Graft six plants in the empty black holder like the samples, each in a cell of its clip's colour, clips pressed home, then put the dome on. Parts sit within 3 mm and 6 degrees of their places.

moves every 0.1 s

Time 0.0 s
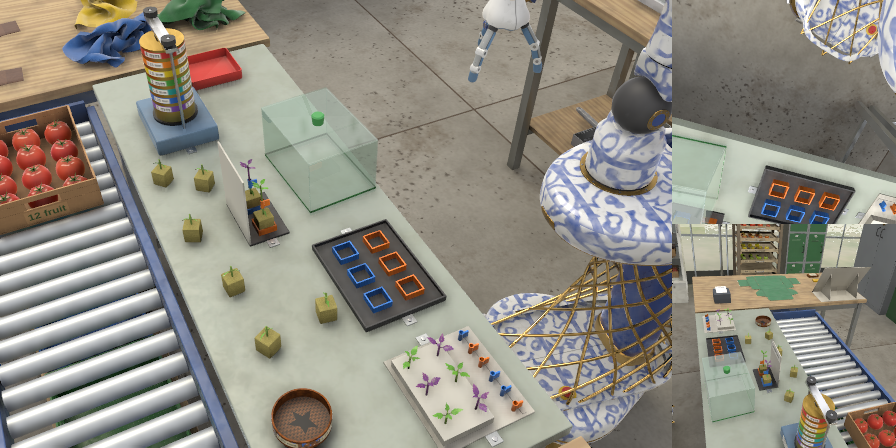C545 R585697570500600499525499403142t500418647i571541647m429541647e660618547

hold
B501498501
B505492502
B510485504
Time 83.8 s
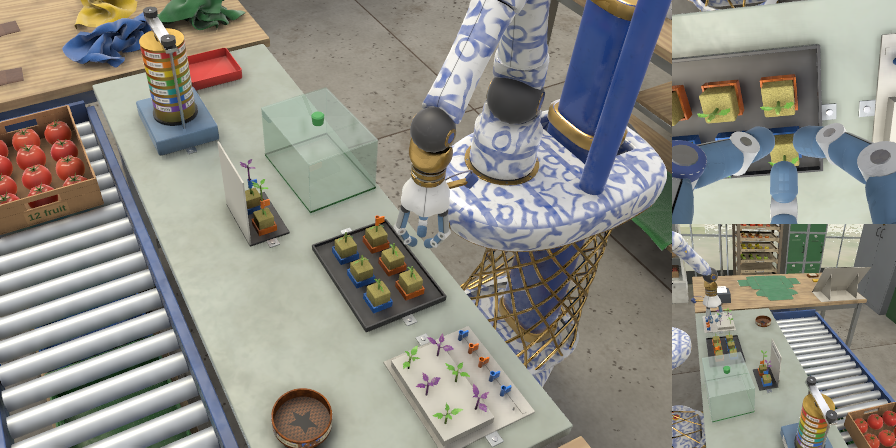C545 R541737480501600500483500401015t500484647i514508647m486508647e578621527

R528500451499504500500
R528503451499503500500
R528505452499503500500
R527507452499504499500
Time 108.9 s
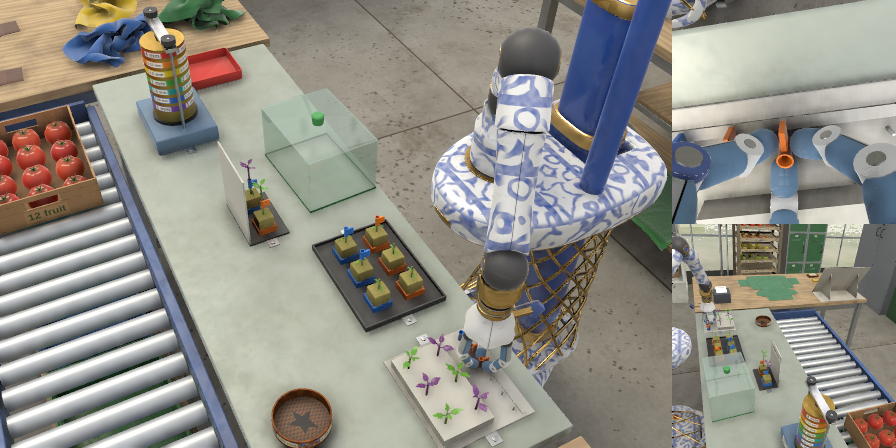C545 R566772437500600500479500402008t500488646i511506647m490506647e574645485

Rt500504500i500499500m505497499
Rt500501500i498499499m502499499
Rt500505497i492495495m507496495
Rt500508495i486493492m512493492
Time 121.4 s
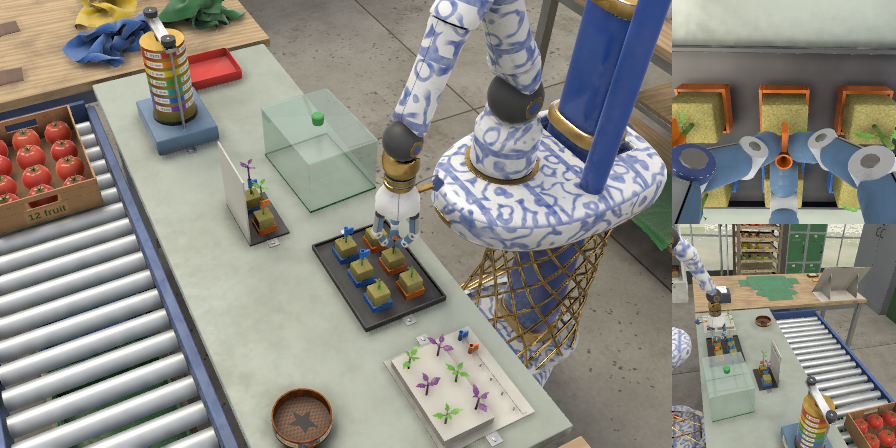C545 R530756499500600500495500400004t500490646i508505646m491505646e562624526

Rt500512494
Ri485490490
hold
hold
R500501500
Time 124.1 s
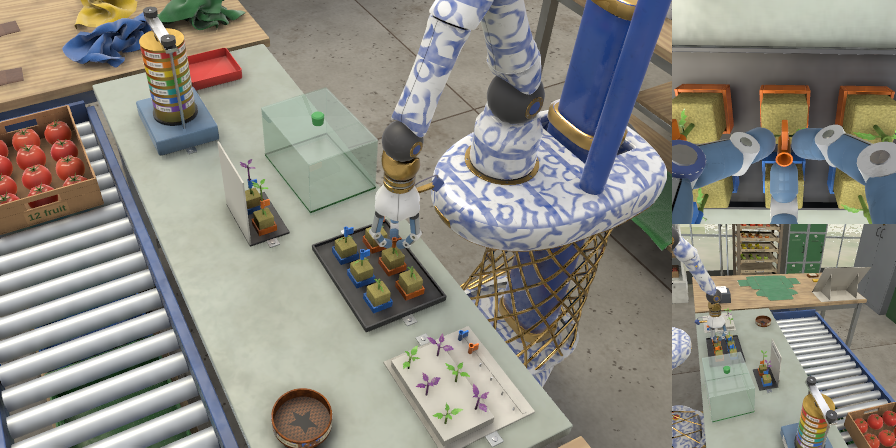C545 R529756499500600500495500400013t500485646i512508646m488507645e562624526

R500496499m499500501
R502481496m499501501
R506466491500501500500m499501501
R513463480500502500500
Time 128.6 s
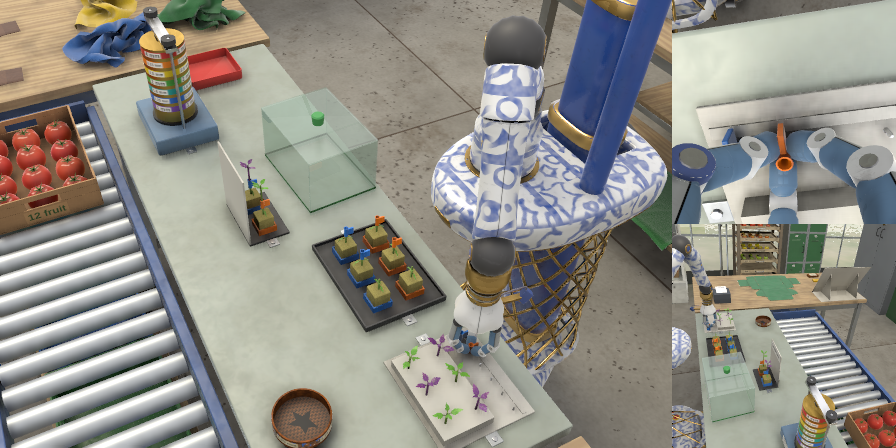C545 R562772445500600500480500402004t500490646i508505646m491505646e568642490

R499485501
R498478503
R496473506
R490469515
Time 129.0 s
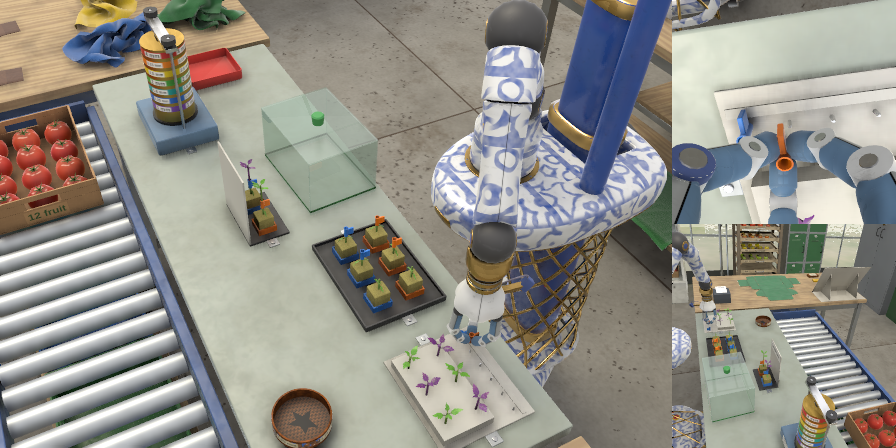C545 R561763446500600500480500402004t500490646i508505646m491505646e569637496

R483468525
R478471532
R475477536
R474484539
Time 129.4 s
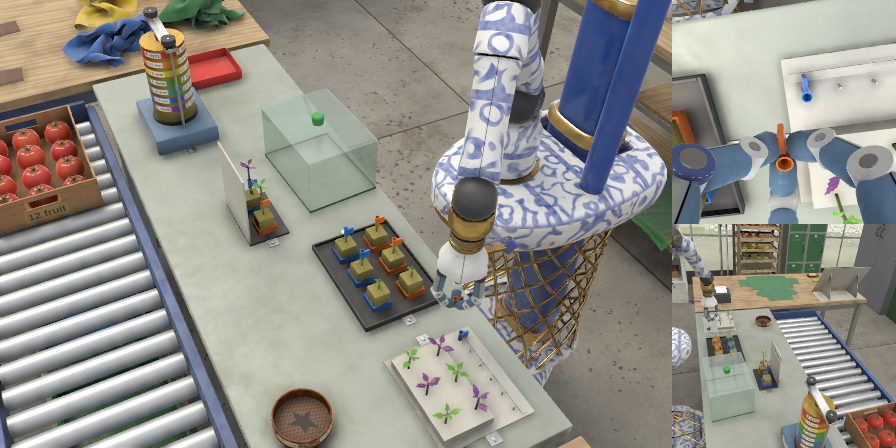C545 R553751459500600499480499402004t500490646i508505646m491505646e569628510

R473489540
R472494541
R473498540
R477503534
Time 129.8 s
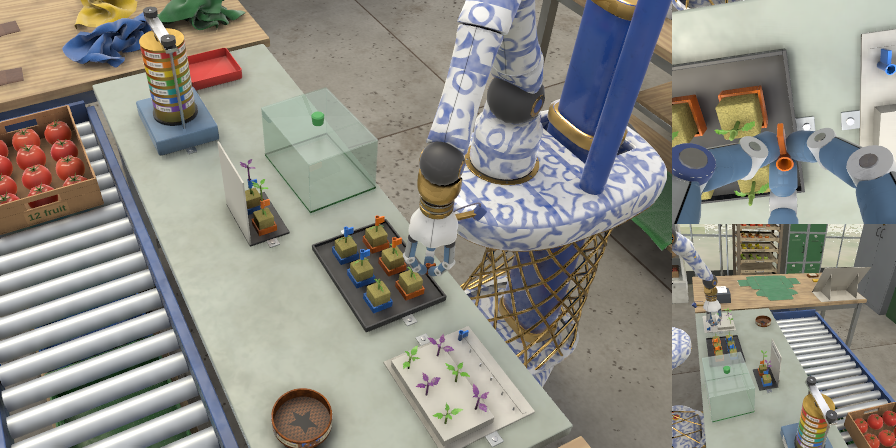C545 R542749476500600499480499402004t500490646i508505646m491505646e568624521

R483506526m517493490
R490505514
hold
R500500500
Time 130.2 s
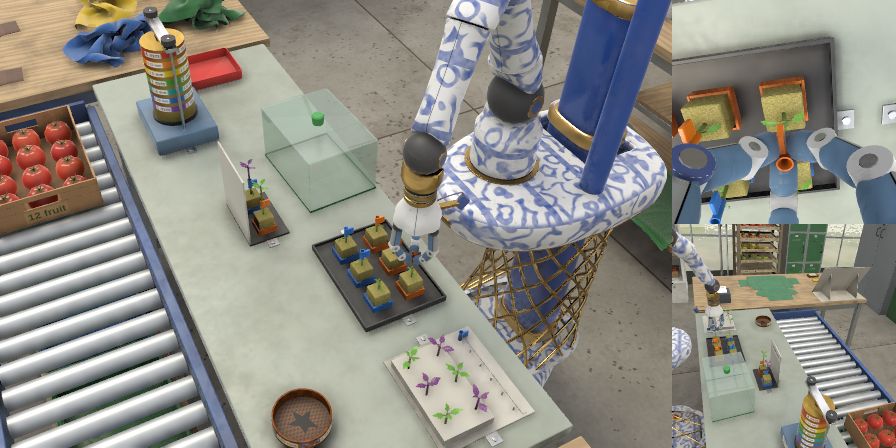C545 R537750483500600500480500402004t500490646i509505646m491505646e566624524

hold
hold
R500502500500502499500
R500504500500504498500
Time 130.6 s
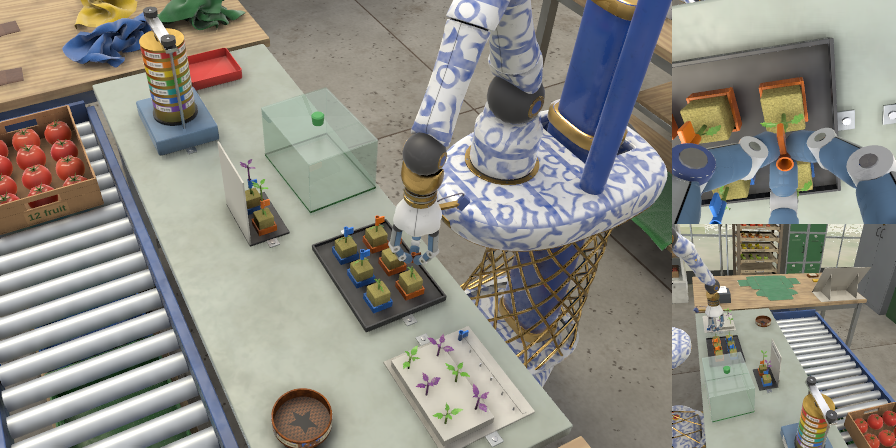C545 R537751483501600500478500402004t500490646i509505646m491505646e566624523

R500506501
R501506501500502499500
R501505500
R500505500500500500500
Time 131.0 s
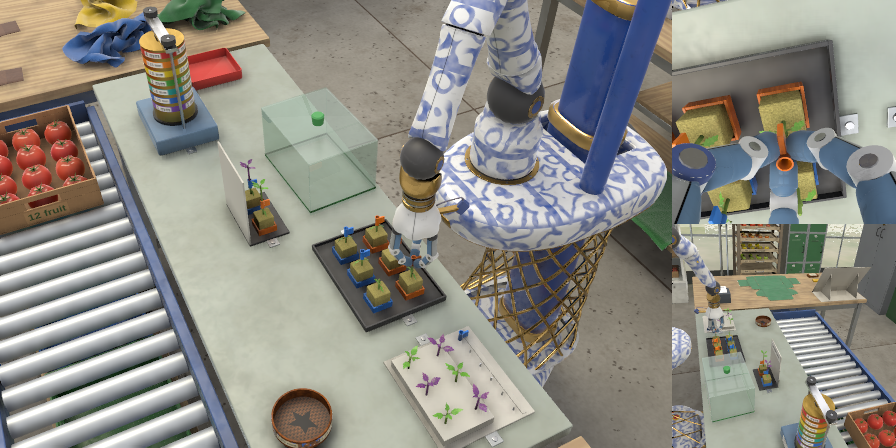C545 R538753483502600500475500403004t500490646i509505646m491505646e564625522

R500506500
R500506500
R500506500
R500505500
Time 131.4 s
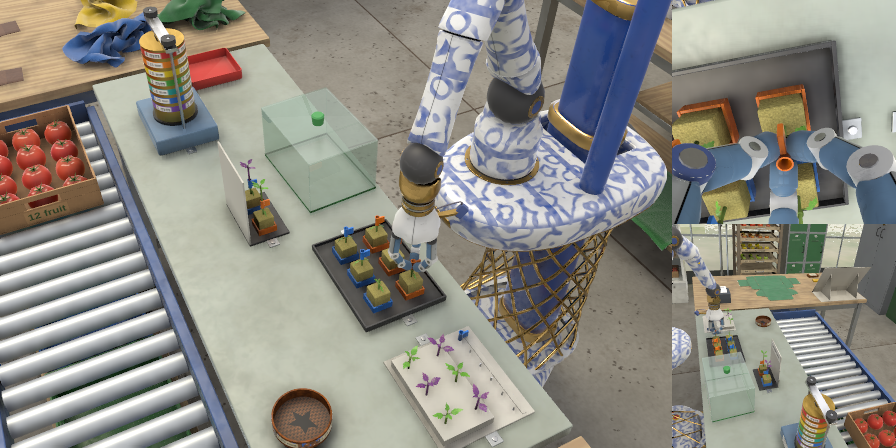C545 R538756483502600500476500403004t500490646i509505646m491505646e562626520

R500504500
R500503500
R500504501
R500506501
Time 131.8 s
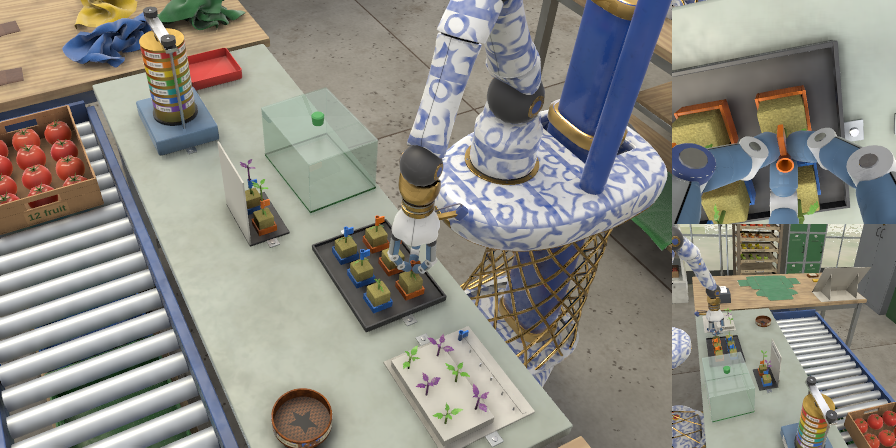C545 R537757483502600500476500403003t500491645i508505646m491505646e561627519

R500507500
R501507500t500510495i482491489m517494490
R500500500
Rt500511495i484491490m515491491
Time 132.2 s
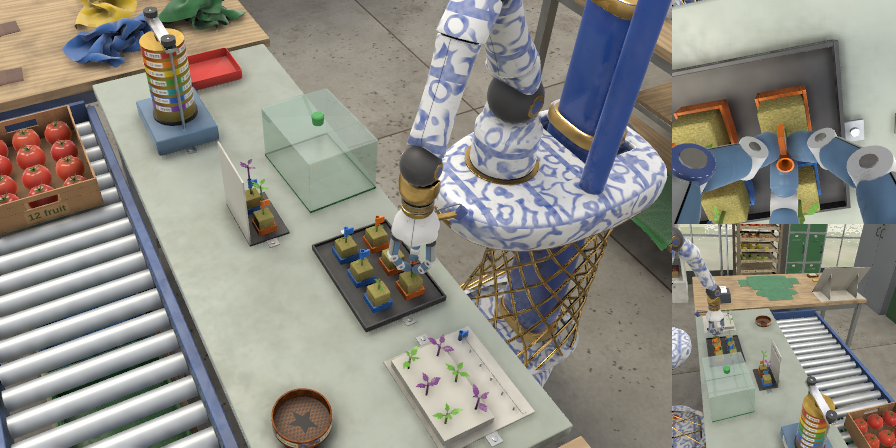C545 R537757483502600500476500403003t500490645i509505646m492505646e561627519

hold
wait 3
R501500500t500510495i485492491m514493492
R501499500t500504498i494496497m506497497
Rt500499500i501500500m500500499
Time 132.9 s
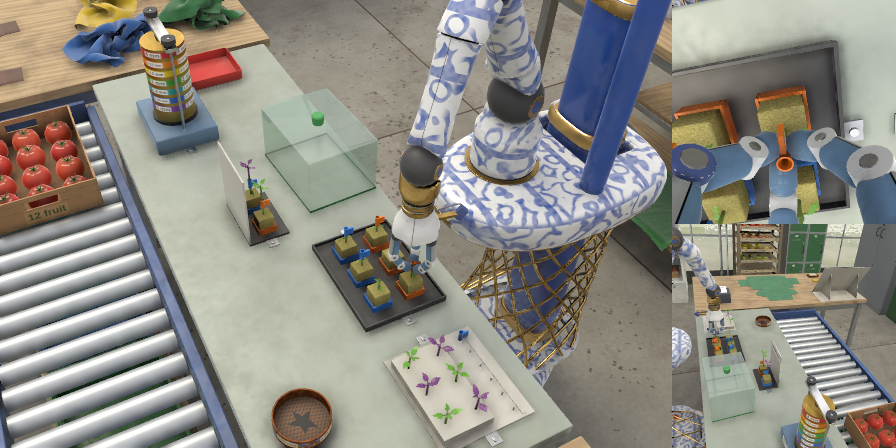C545 R538757483502600500476500403005t500490646i509505647m491505646e561627520

R500499500t500499500m499500500
Rt500499500i501501500m499501500
R500499500t500498500i501501500m498501500
Rt500496499i503502499m497502499
hold
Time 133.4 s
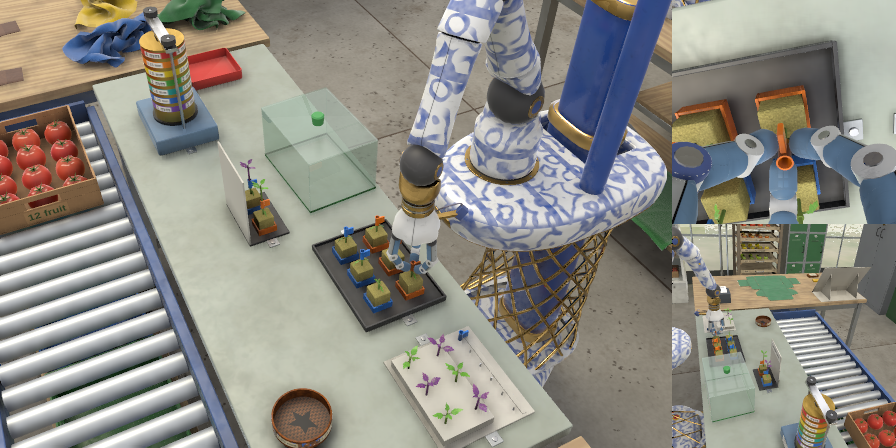C545 R538757483502600500476500403010t500487646i511506647m488506646e562626520

Rt500498500m498501500
R500497499m500500501
R503482495m500500501
R508468489500499500500m500500501
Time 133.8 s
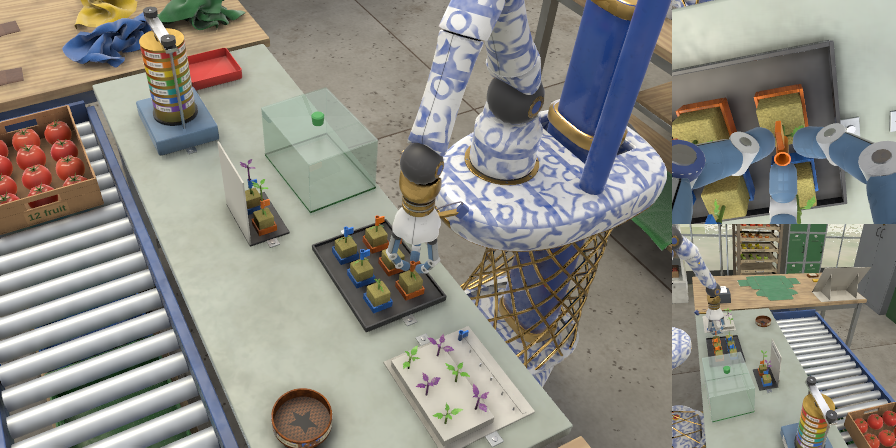C545 R538754482502600500476500403014t500485646i513508646m487507646e563625521

R518472476
R527485463500499500500m500501500
R531496455500499501500t500499501
R532503454500499501500
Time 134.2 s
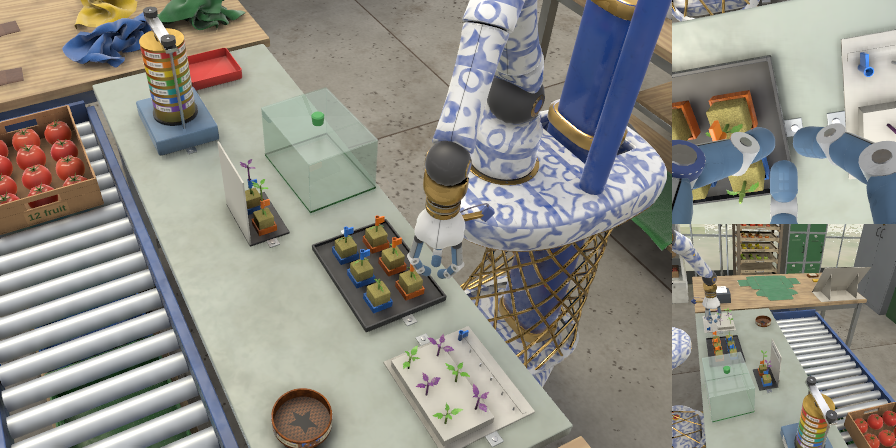C545 R548746468501600500477500403015t500484646i514508646m487508646e569624519

R530516459500499500500
R525528465500499500500
R517535476
R509533487499499501500
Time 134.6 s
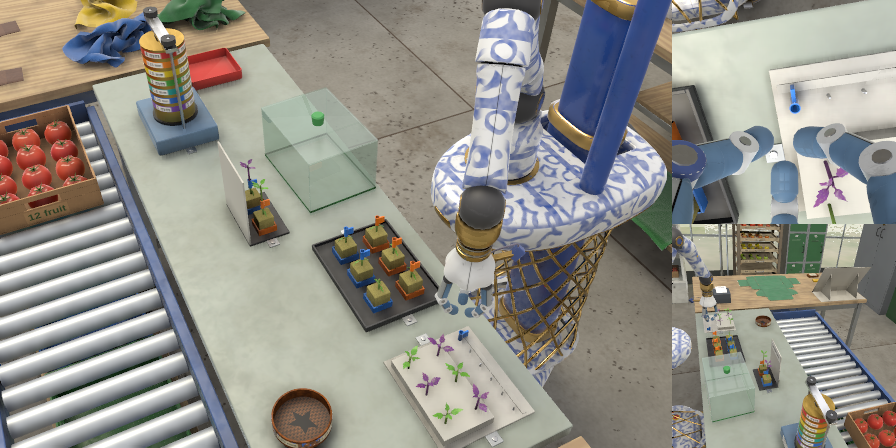C545 R558756454500600501478501402015t500484647i514508646m487508646e568631504

R503521496
R500508500499499500500
R500501501
hold
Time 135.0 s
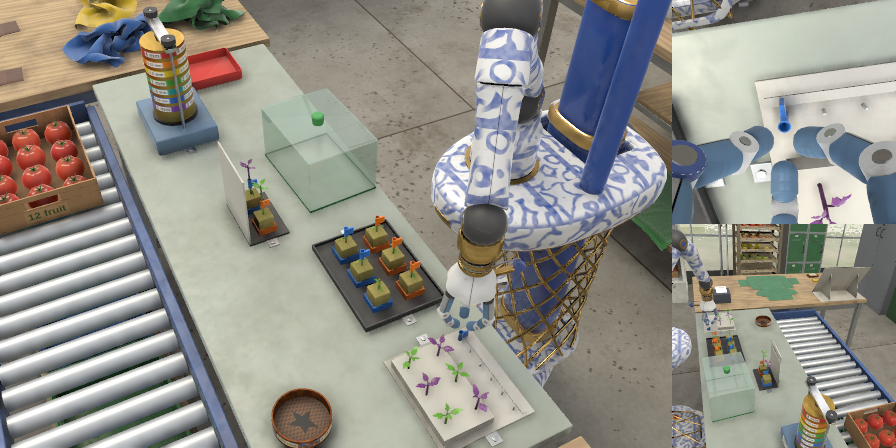C545 R559761452500600500480500402015t500484647i514508646m487508646e567634500

R500501500
R500509501
R500517501
R500520501
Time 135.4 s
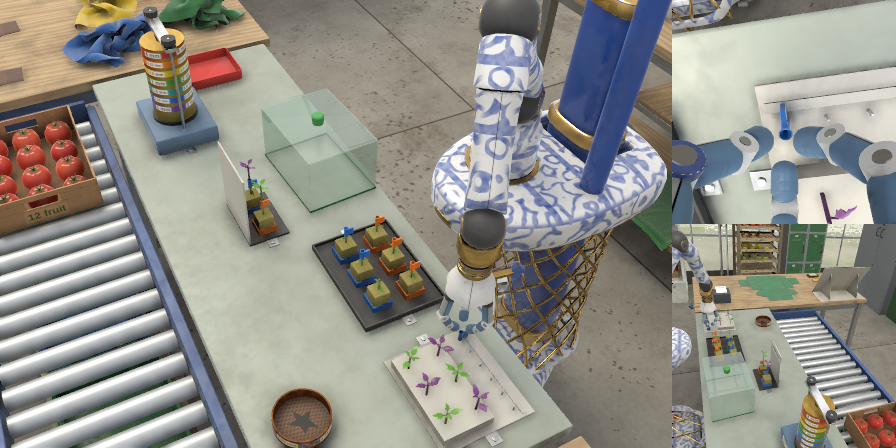C545 R559765453500600500480500402015t500484647i514508646m487508646e567636498

R500518500
R499515500
R499511501
R500505500
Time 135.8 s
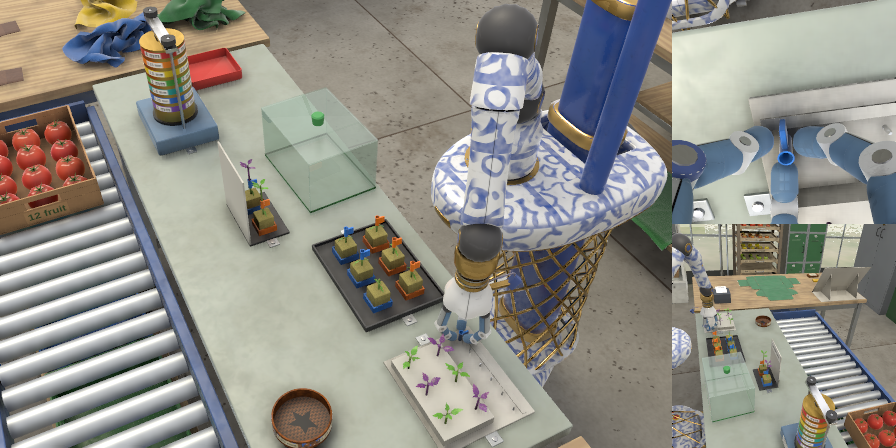C545 R558771453500600500480500402015t500484647i514508646m487508646e565640494

hold
hold
R500500501t500504499i498499500m502499500
Rt500506499i497498500m504497500
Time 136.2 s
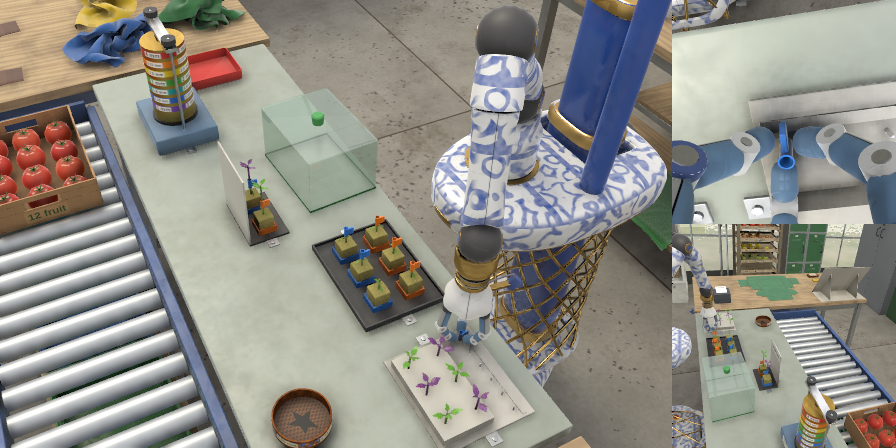C545 R559772453500600500480500402013t500486646i513507646m487508646e566640493

Rt500505500i496498500
Rt500504500i496498500m504497500
Rt500504500i496498500m504497500
Rt500502499i497499498m503498498
Rt500506496i491495494m509495494
